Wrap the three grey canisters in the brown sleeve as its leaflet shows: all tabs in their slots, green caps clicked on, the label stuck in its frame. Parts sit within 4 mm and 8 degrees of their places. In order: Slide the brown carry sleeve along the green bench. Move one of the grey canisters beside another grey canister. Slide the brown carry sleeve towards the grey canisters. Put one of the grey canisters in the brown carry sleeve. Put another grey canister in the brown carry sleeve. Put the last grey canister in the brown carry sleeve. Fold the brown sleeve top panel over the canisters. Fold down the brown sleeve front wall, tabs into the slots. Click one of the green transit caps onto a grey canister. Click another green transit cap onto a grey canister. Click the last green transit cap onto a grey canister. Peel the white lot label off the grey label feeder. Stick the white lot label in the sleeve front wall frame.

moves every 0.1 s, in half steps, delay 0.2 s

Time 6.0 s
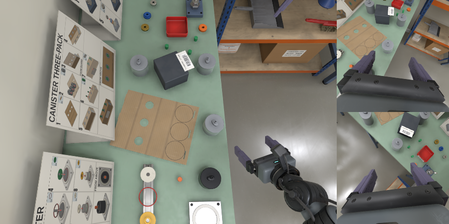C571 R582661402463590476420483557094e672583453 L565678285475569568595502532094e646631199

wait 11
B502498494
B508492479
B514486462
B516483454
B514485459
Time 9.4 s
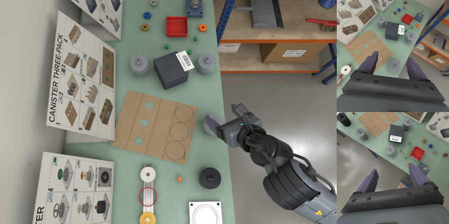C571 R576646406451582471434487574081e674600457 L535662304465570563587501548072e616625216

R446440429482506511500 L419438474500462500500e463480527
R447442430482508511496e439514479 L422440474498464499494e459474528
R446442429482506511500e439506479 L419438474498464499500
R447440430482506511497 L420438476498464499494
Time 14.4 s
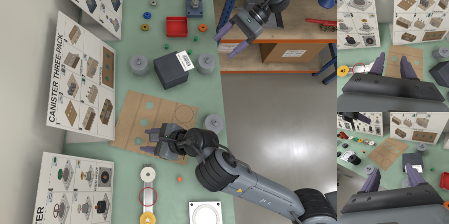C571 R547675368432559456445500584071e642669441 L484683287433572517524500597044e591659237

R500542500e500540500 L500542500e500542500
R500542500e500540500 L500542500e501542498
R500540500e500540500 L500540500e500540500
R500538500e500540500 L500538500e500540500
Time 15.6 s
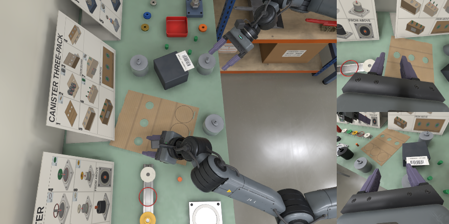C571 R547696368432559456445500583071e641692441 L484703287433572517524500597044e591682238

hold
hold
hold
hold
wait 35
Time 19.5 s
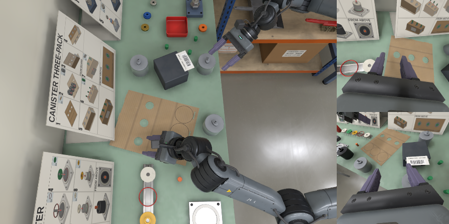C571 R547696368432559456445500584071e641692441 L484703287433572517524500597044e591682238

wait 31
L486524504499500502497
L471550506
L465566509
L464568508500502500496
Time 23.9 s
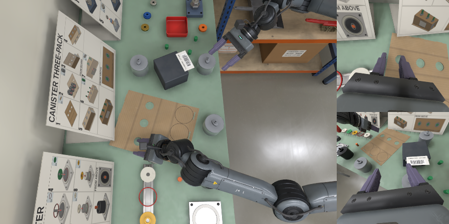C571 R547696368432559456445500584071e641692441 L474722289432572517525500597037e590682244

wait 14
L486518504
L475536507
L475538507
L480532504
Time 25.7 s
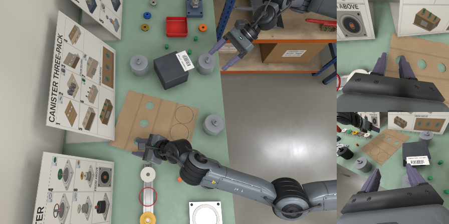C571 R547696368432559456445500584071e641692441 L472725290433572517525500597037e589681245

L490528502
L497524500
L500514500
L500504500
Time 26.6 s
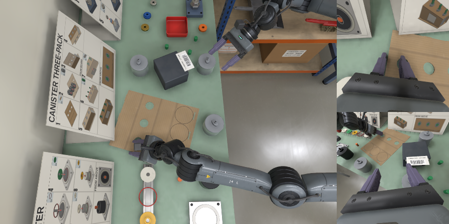C571 R547696368432559456445500584071e641692441 L468733291432572517525500597037e588679253

hold
hold
hold
hold
hold
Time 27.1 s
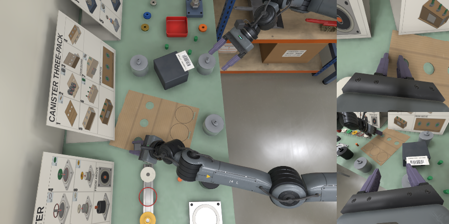C571 R547696368432559456445500584071e641692441 L468733291432572518526500597026e588679253

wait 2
L512502495
L524500491
L528500492
L525500495
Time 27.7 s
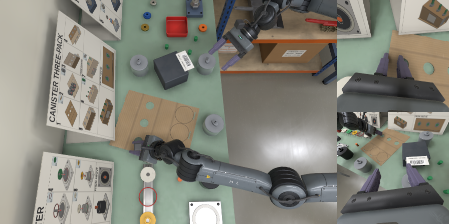C571 R547696368432559456445500584071e641692441 L469733291432572517525500597026e588680252

L515500498
hold
hold
hold
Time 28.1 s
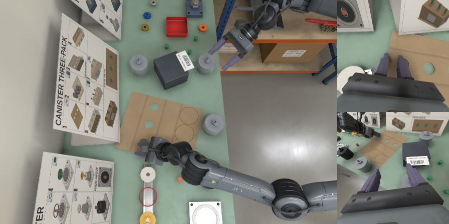C571 R547696368432559456445500583071e641692441 L474733289432571517525500597026e591685244

hold
hold
hold
hold
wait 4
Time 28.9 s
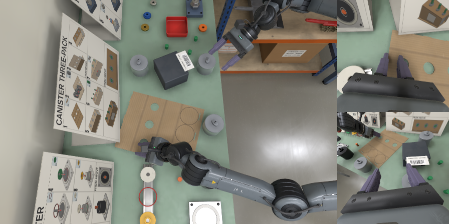C571 R547696368432559456445500584071e641692441 L474733289432572518525500597026e591685245

hold
hold
hold
hold
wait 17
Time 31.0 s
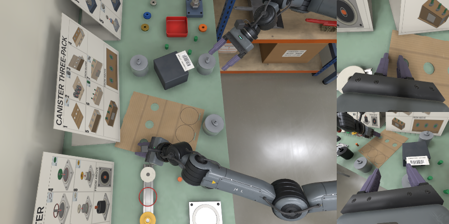C571 R547696368432559456445500584071e641692441 L474733289433572518525500597026e591685245

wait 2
R486508477499500502487 L500500500498500499510
R471516451499500502471 L501496498498500499508
R461520432497502503500 L505472497499500502500
R455522426497502503460 L506448500502500504490e505504483
R454524422497502503465 L488454516504496514484
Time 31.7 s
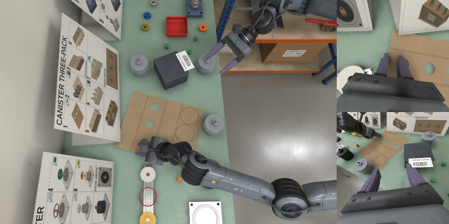C571 R544698363432558455445500583071e638694437 L474732289433572517525500597029e591685245

R454524422497502503463 L464474535505494525485
R454526425498500506500 L453486544506494532500
R454528425498500506482 L453488541508492531480
R456540432497502503500 L464492529505494525500
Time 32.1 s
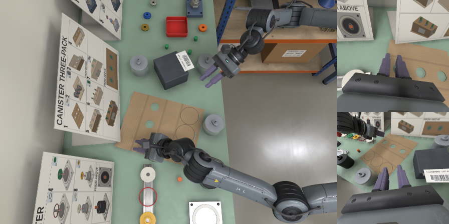C571 R534703346430556455446501584018e629698425 L471724293425564517523501597020e591686244

R458554442 L473492522504496520500
R466570460 L485496511
R474574478
R482564490500500503500e512524484 L500500500499500502500
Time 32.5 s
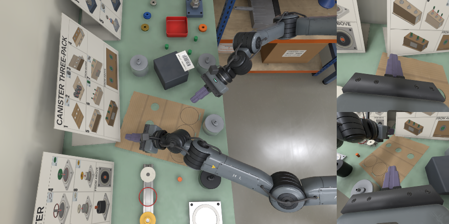C571 R524712331429554454446501584000e624702413 L463722300414548516519500598000e591687251

R488546492
R494526498
hold
hold
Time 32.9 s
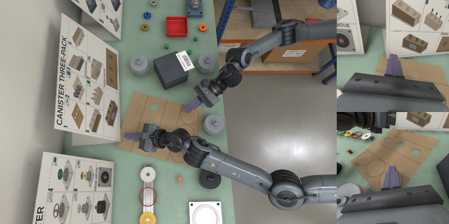C571 R520725327429553454446500584000e625707409 L462722300413547516518501598000e591687252

hold
hold
hold
R500500500
hold
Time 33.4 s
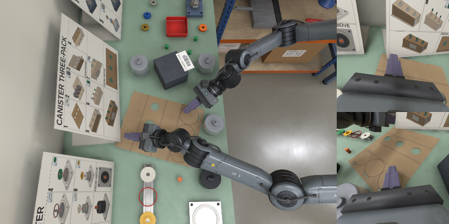C571 R519726327429553454446500584000e625707409 L462722300413547516518501598000e591687252

R501500496 L500500497502498501500 B500500499
R501500490 L499500489 B500500497
R499500483500498500500 L502502480500498500500 B500500494
R497500479500496500500 L502500470500496500500 B500500491
R497500473500494500500 L503500463500494500500 B500500488
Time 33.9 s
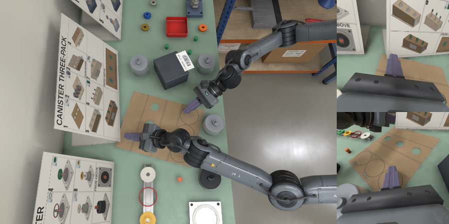C571 R519726327428553455447500584000e626707408 L462722300413547516518500598000e590687251

R498500469500494500500 L504500459500494500500 B500500486
R499500465500494500500 L504500450500494500500 B500500485
R500500457500492500500 L505500446500494500500 B500500483
R498500456500492500500 L506500439500492500500 B500500481
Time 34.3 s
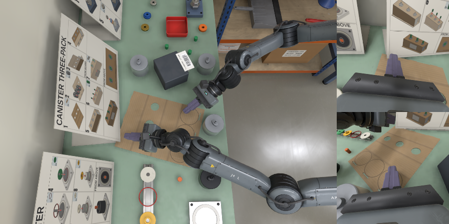C571 R519726327428553454446500584000e626706407 L462722300413547516518500598000e590689249

R498498453500492500500 L506500436500492500500 B500500479
R497500452500492500500 L507500434500492500500 B500500478
R498500448500492500500 L507500432500492500500 B500500478
R499500446500492500500 L507500429500490500500e516512458 B500500477
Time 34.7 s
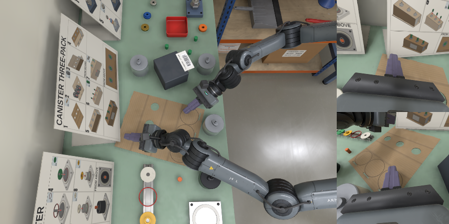C571 R519726327429553454446500584000e628705405 L462722300413547516518500598000e587691244

R498500445500490500500 L507500429500490500500e517512459 B500500477
R498500448500490500500 L507500432500492500500 B500500477
R498500451500492500500 L505500433500492500500 B500500478
R498500451500492500500e488498468 L504500435500492500500 B500500479
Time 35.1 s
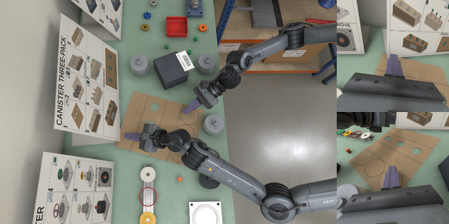C571 R519726327429553454446500584000e630703403 L462722300413547516518500598000e586693242

R498500453500492500500 L504500437500492500500 B500500480
R499500459500492500500 L506500441500492500500 B500500481
R498498463500492500500 L505502449500492500500 B500500483
R498500466500494500500 L504500456500494500500 B500500485
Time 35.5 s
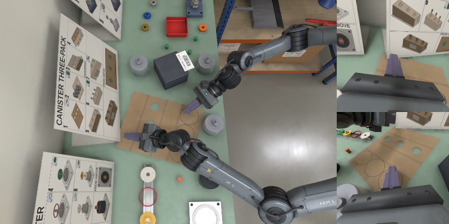C571 R519726327428553454446500584000e632702400 L462722300413547516518500598000e584693240

R499500470500496500500 L503500460500496500500 B500500487
R498500475500496500500 L503500466500496500500 B500500489
R499500480 L503500476 B500500492
R499500489500498500500 L502500486500498500500 B500500495
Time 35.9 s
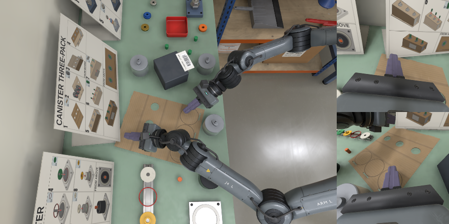C571 R519726327428553455446500584000e634701398 L462722300413546516518500598000e583693238

R500500494 L501500490 B500500497
hold
hold
hold
L500500500
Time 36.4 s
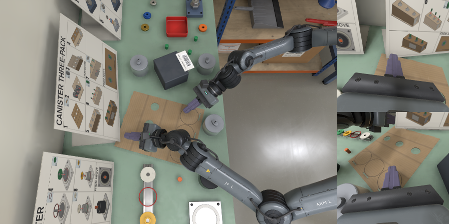C571 R519726327428553455447500584000e634700397 L462722300413547516518500598000e582693237

hold
hold
hold
hold
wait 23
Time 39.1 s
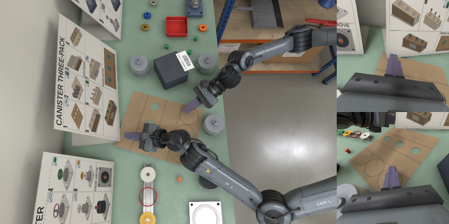C571 R519726327428553455447500585000e634700397 L462722300413547516518500598000e582693237

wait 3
R500518500
R501532498 L497502500
R501530498 L482508503
R500522500 L466516505
R499518502 L457518507
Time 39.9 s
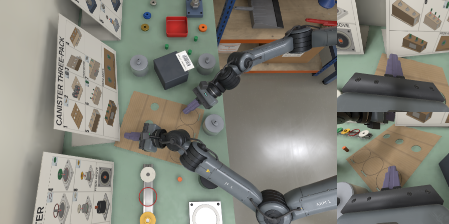C571 R519730327428553455447500585000e635701397 L462722300413547516518500598000e582693237

R500520500 L459518507
R504522501 L470514503
L483510501
L492506501
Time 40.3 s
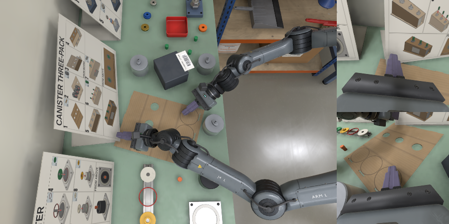C571 R518732327428552454447500585000e635702397 L453725302413546516519500598000e578691246

L494506500
R506522502 L492508501
L490508499
L490508496
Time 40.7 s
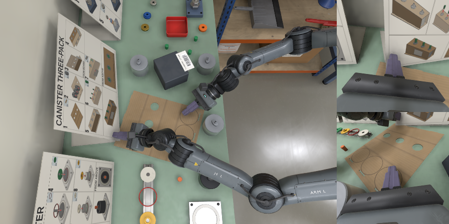C571 R519732327427551454446500584000e635702397 L450726302413546516519500598000e577690250

L491510495
L494510495
hold
hold
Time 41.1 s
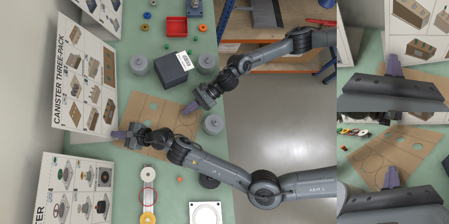C571 R519732327427551454446500584000e635702397 L448726303413546517519500598000e576689252

L498510493
hold
hold
L498510493
hold
hold
L498510493
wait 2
L498510493
hold
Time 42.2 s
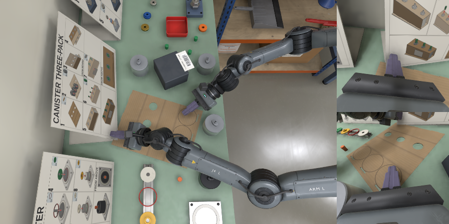C571 R519732327427551454446500584000e635702397 L448726303413546517519500598000e576689253

hold
L498510493
hold
hold
L498510493
hold
hold
L498510493
hold
hold
L498510493
hold
hold
L497510492
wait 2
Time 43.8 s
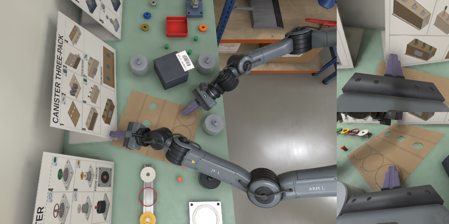C571 R519732327427551454446500584000e635702397 L447726303413546517519500598000e575689253

hold
hold
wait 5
L498510493500498497500
hold
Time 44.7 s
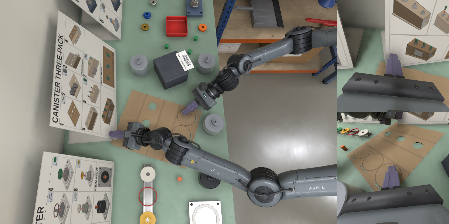C571 R519732327427551454446500584000e635702397 L447726303413546517519500598000e575689254

hold
hold
hold
hold
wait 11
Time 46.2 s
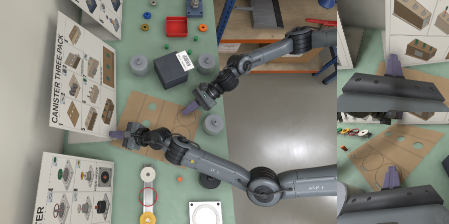C571 R519732327427551454446500584000e635702397 L447726303413547517519499598000e575688254

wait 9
R509528502
R510534504
R512538505
R512544505
R513550506
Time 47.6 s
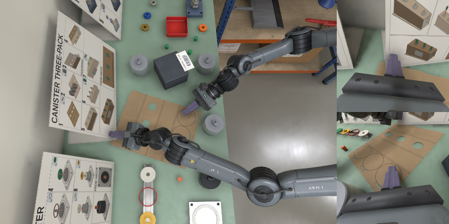C571 R519732327427550454446500584000e636702397 L447726303413547517519499598000e575688254

R515554508
R516556506
hold
hold
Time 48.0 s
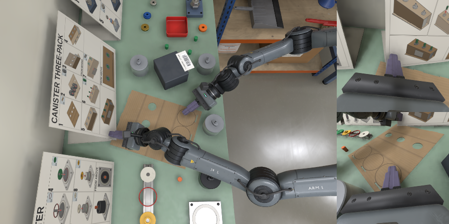C571 R519732327426548453446500584000e637703398 L447726303413547517519500598000e575688254

L501510493
hold
hold
hold
hold
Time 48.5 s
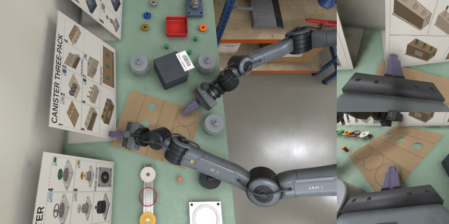C571 R519732327426548453446500584000e637704398 L447726303413547517519500598000e575688254

hold
hold
L499510492
hold
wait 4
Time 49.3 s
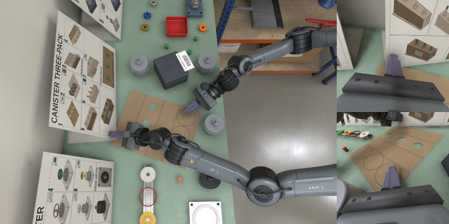C571 R519732327426548453446500584000e637704398 L446726303413547517519499598000e575688254

hold
L499510492
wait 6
L498510490
hold
hold
hold
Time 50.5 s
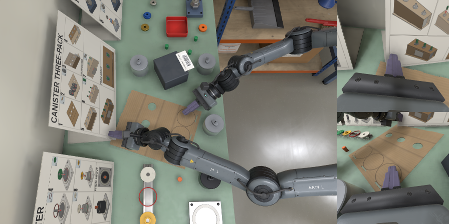C571 R519732327426548453446500584000e637704398 L446726303413547517519499598000e575688254

hold
hold
hold
L498512490
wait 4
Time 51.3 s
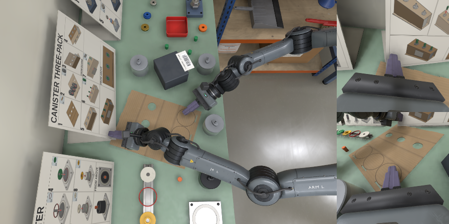C571 R519732327426548453446500584000e637703398 L446726303413547517519499598000e575688255

L498512490
hold
hold
hold
hold
L496512489
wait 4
